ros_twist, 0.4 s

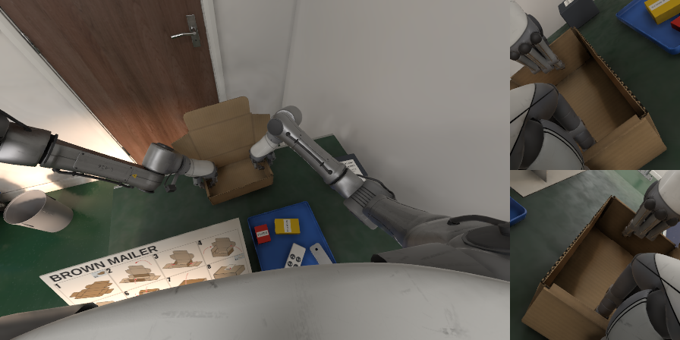R 558 -110 53, 2 -12 -99, -19 97 -12, 5, tips 15 32 134, 19 54 131, 7 51 70, -11 47 60. L 512 107 44, 0 3 -100, -18 98 3, 3, tips 16 -32 134, 19 -53 132, 7 -49 65, -11 -46 60. Base. Head -9 57. Camera 125 -10 728, 53 -8 -84, -15 -99 0

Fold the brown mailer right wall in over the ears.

right_twist: {linear: {x: 0.001, y: -0.009, z: 0.009}, angular: {x: 0.23, y: 0.05, z: -0.06}}
right_gripper: {position: 0.000}
right_thumb: {thumb_x: 0.000, thumb_y: 0.000, thumb_z: 0.000}
right_index: {index_x: 0.000, index_y: 0.000, index_z: 0.000}
right_middle: {middle_x: 0.000, middle_y: 0.000, middle_z: 0.000}
right_ring: {ring_x: 0.000, ring_y: 0.000, ring_z: 0.000}
left_twist: {linear: {x: -0.001, y: 0.000, z: 0.001}, angular: {x: 0.00, y: 0.00, z: 0.00}}
left_gripper: {position: 0.000}
left_thumb: {thumb_x: 0.000, thumb_y: 0.000, thumb_z: 0.000}
left_index: {index_x: 0.000, index_y: 0.000, index_z: 0.000}
left_middle: {middle_x: 0.000, middle_y: 0.000, middle_z: 0.000}
left_ring: {ring_x: 0.000, ring_y: 0.000, ring_z: 0.000}
cmd_vel: {linear: {x: 0.000, y: 0.000}, angular: {z: 0.000}}
head: {pan: 0.00, tilt: 0.00}
